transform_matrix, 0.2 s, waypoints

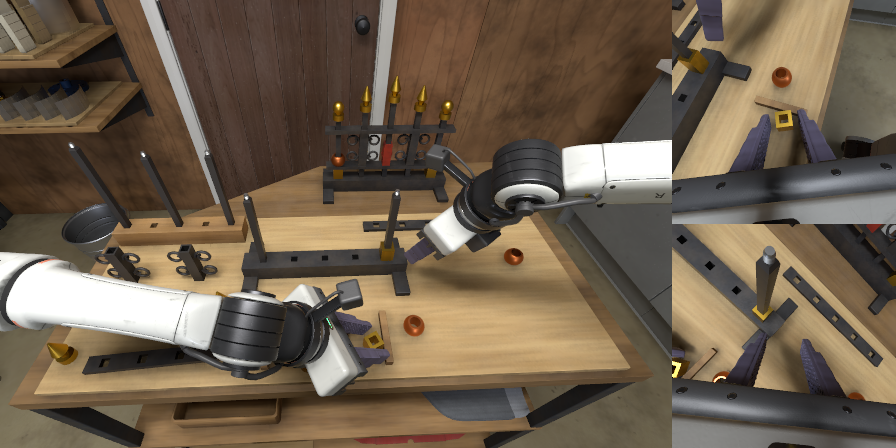R 503 -183 100, 40 12 -91, 55 -83 13, 52. L 359 -72 42, 26 -56 -79, -91 -42 0, 42. Base. Head -3 46. Camera 150 -4 532, 69 -4 -72, -5 -100 0
right matrix: 0.736 0.548 0.399 0.503 0.549 -0.827 0.122 -0.183 0.396 0.129 -0.909 0.100; gripper: 0.052
left matrix: 0.326 -0.910 0.258 0.359 -0.719 -0.416 -0.557 -0.072 0.614 -0.004 -0.789 0.042; gripper: 0.042
base: 0.000 0.000 0.000
head: -0.053 0.801

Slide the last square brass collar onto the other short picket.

right matrix: 0.605 0.741 0.290 0.534 0.743 -0.657 0.129 -0.204 0.286 0.137 -0.948 0.099
left matrix: 0.326 -0.910 0.258 0.359 -0.719 -0.416 -0.557 -0.073 0.614 -0.004 -0.789 0.042; gripper: 0.002
head: -0.050 0.801
